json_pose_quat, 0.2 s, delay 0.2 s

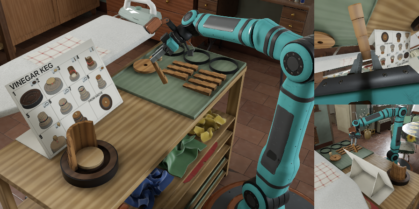R 668 -81 178, 54 50 -68, -57 81 13, 25. Camera -172 965 938, 49 -63 -60, -79 -62 0
{"arm": {"position": [0.668, -0.081, 0.178], "rotation": [0.359, -0.254, 0.881, 0.178], "gripper": 0.025}}

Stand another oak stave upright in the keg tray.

{"arm": {"position": [0.634, -0.063, 0.184], "rotation": [0.494, -0.304, 0.784, 0.223], "gripper": 0.014}}
